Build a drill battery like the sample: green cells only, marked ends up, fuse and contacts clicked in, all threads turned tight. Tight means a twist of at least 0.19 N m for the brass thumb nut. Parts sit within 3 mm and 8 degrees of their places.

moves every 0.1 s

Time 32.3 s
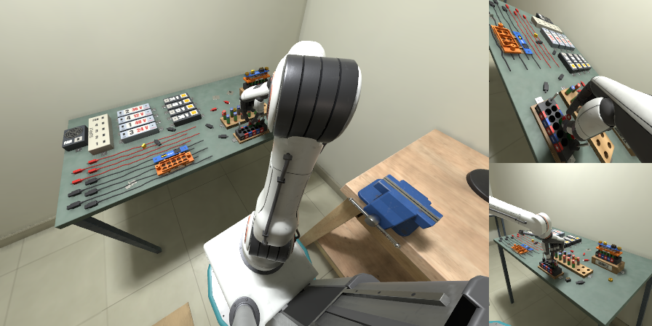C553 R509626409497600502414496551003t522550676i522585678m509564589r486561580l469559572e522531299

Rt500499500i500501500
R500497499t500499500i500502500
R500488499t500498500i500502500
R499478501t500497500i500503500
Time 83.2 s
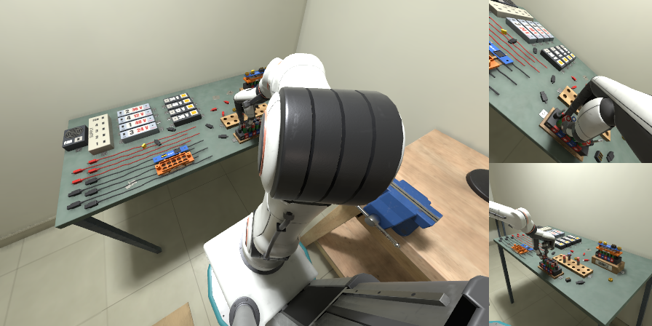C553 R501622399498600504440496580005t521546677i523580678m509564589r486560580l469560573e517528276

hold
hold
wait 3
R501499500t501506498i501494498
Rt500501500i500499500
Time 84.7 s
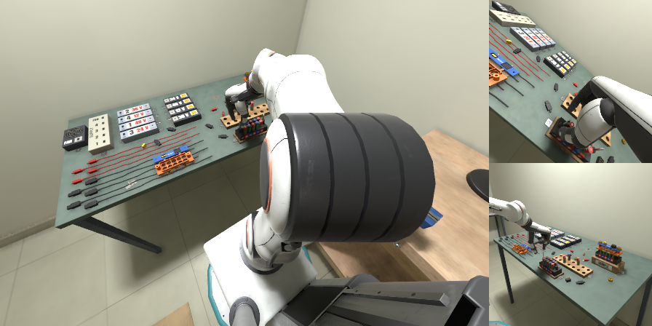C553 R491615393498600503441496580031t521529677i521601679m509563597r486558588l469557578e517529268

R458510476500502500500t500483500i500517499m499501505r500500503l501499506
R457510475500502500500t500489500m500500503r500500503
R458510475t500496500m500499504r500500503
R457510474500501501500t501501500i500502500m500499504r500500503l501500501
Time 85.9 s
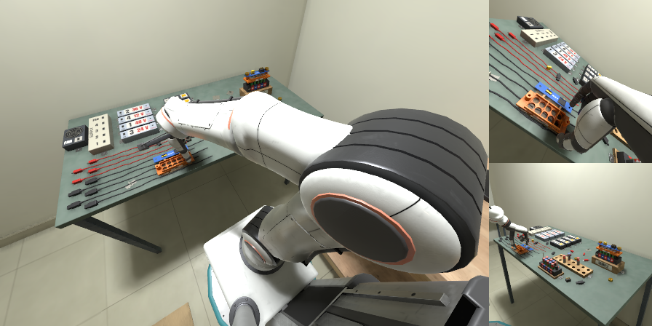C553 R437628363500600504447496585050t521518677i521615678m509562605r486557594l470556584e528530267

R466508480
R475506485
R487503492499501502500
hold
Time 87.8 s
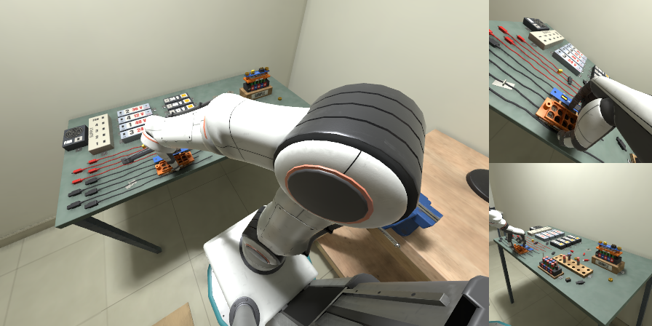C553 R425636357498600504449496586040t521524677i521608678m509562605r486557594l470556584e523529274

R501504500t500504500i500495500
R501502500t500505500i500495500
Rt500505500i500496500
Rt500505500i500496500
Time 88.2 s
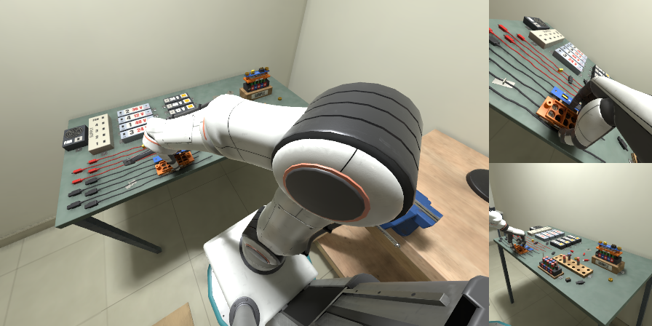C553 R426637357498600504449496586032t521530677i522603678m509562605r486557594l470556584e523529274

Rt500505500i500496500
Rt500501500i499500500
R501497500t500505499i500495499m500500499r500500499
R501487501t501511498i501489498m500500495r500500496l500500496
R503475502t502515497i502485497l501500496
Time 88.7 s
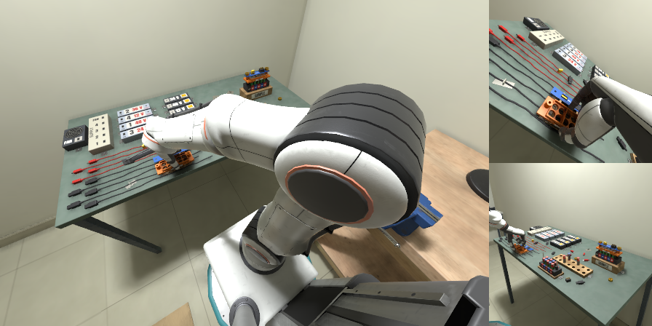C553 R426635357498600504449496586028t521532677i522601678m509562603r486557592l470556583e523529273

R512465507t501514497m500500495r500500496l501501496
R522462513t501515497i501485497m500500496r500500496l501501496
R533468520m500500496r500501496
R540476524m500500496r500501496l500501497
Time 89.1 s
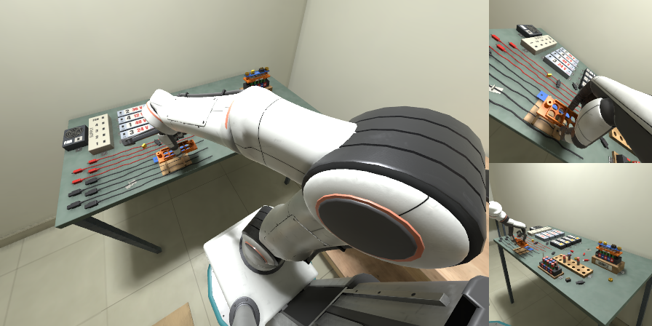C553 R434620362498600504449496586027t521533677i521601678m509562597r486557587l470557578e530530266

R544485526500501499500i502485497m500500496r500501496l500501497
R546489527m500500496r500501496l500501497
R546492527m500500496r500501496l500501497
R546492528500501499500
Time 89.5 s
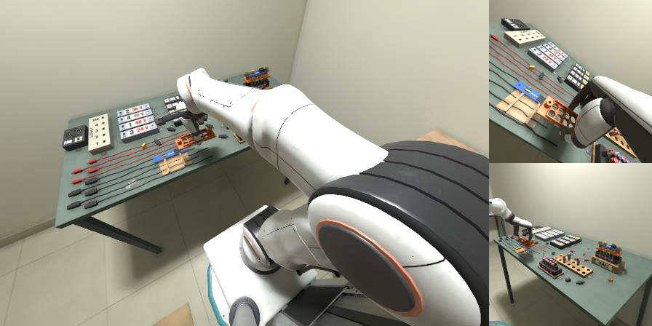C553 R453615373497600503450496586027t521533677i521601678m509562591r486559582l469558574e529531259

R546493527m500502498r499502498l500501498
R547494527
R547493528
R546493528
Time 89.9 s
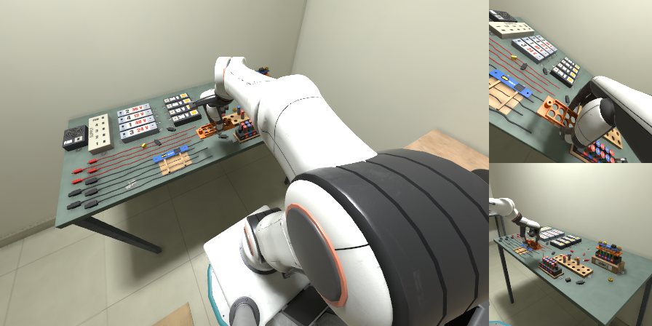C553 R473612385497600503450496587028t521533677i521601678m509564589r486560580l469559572e522530259

R546493527500501499500
R546494527
R546494527
R545495527501501498500
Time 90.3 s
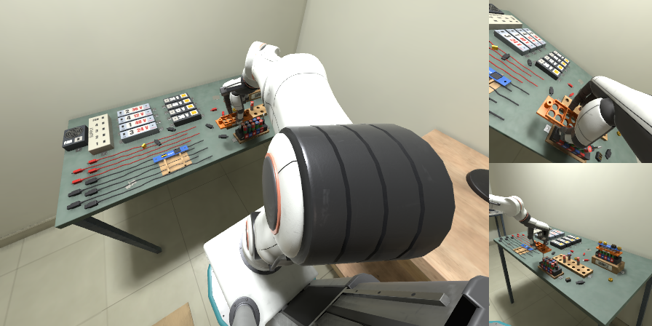C553 R493609396497600503451496587028t521533677i521601678m509564589r486560580l469559572e517529267

R544498525
R538502522500501499500
R526509515
R514513508
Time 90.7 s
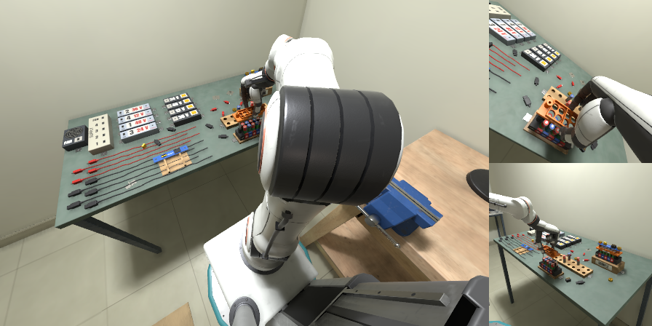C553 R509610406498600503452496587028t521533677i521601678m509564589r486560580l469559572e517528277

R504509502
hold
hold
hold
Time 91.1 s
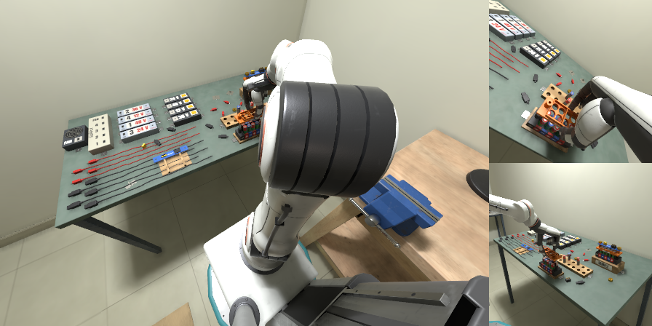C553 R510612407498600504452496587028t521533677i521601678m509564589r486560580l469559572e517528278

hold
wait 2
R499500499
hold
hold
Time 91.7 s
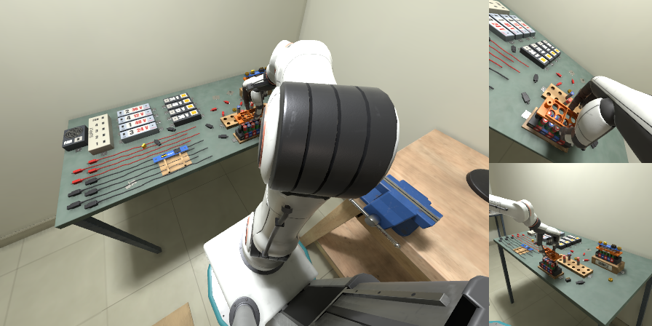C553 R510612406498600504452496587028t521533677i521601678m509564589r486560580l469559572e517528278

Rt500515497r500501499
hold
R500500499
R500502499499499498500
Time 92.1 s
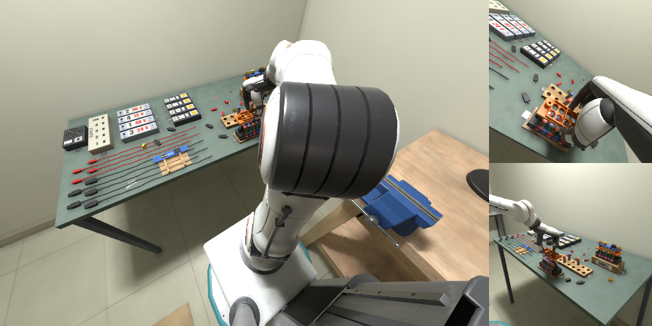C553 R510613406499600503452496587028t520533677i521601678m509564589r486561579l469559572e517528278

R500503499
R500504499500499499500
R500505499
R500505499
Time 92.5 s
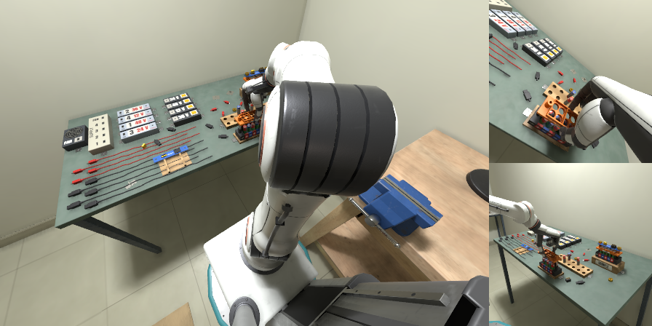C553 R510615406501600503450498587028t520533677i521601678m509564589r486561579l469559572e517528278

R500505500
R500505500
R500505499
R500504499
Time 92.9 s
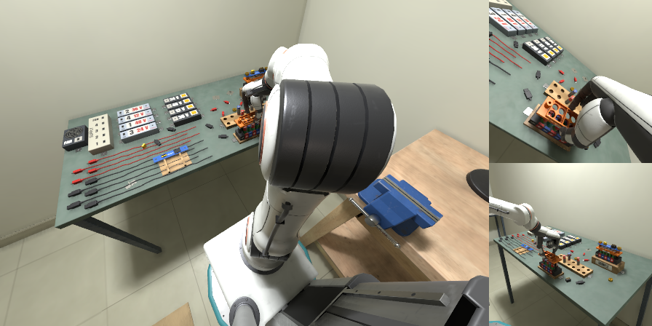C553 R510617406500600503451498587028t520533677i521601678m509564589r486561579l469559572e517528279

R500504500
R500505500
R500506499
R500505499
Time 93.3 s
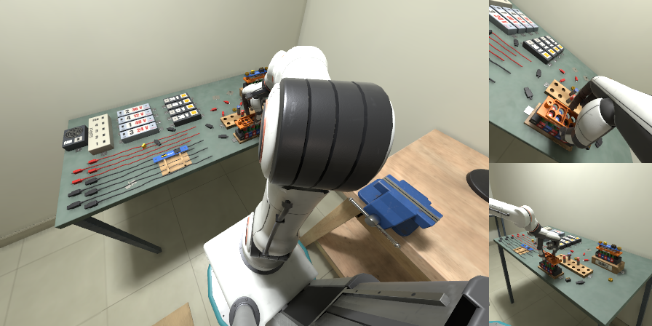C553 R510619406500600503451498587028t520533677i521601678m509564589r486561579l469559572e517528280

R500505499
R500499500
R500497500
hold
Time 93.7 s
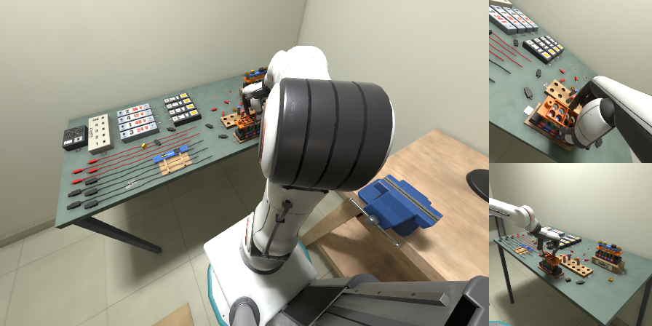C553 R510619406500600503451498587028t521533677i521601678m509564589r486561579l469559572e517528280

hold
hold
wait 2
R499499499500501500500
R499500499
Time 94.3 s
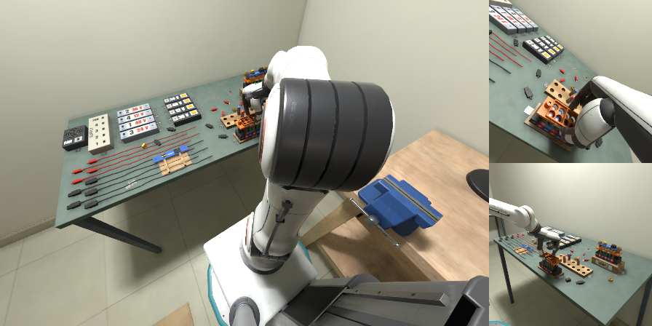C553 R510619406500600503451498587028t520533677i521601678m509564589r486561579l469559572e517528279

R500502500
R500504500
R500505500500500499500
R500505499
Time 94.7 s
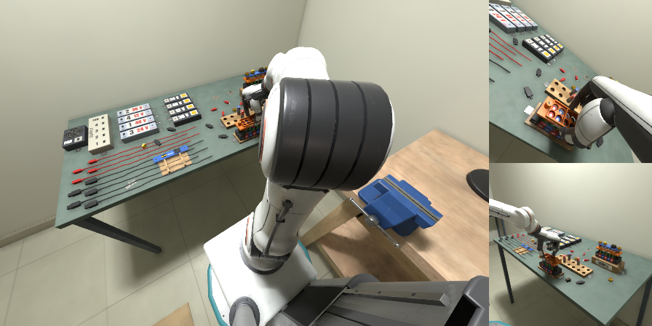C553 R510621406501600503451498587028t520533677i521601678m509564589r486561579l469559572e517528280

R500505499
R500505499
R500505500
R500505500
